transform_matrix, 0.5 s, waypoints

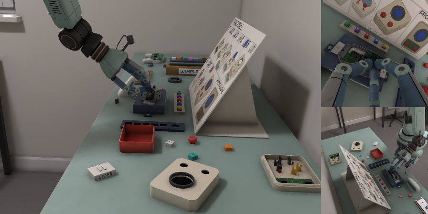R 468 238 76, 77 -16 -61, -24 -97 -4, 5, tips 0 -12 147, 9 4 146, -9 4 146. Base. Camera 271 -725 375, 24 91 -35, 97 -24 2
matrix: 0.586 -0.236 0.775 0.468 -0.174 -0.971 -0.164 0.238 0.791 -0.038 -0.610 0.076; gripper: 0.005; thumb: 0.000 -0.012 0.147; index: 0.009 0.004 0.146; middle: -0.009 0.004 0.146
base: 0.000 0.000 0.000

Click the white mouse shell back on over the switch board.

matrix: 0.489 -0.414 0.768 0.450 -0.395 -0.890 -0.228 0.253 0.778 -0.191 -0.599 0.097; gripper: 0.067; thumb: 0.000 -0.041 0.147; index: 0.036 0.021 0.146; middle: -0.036 0.021 0.146
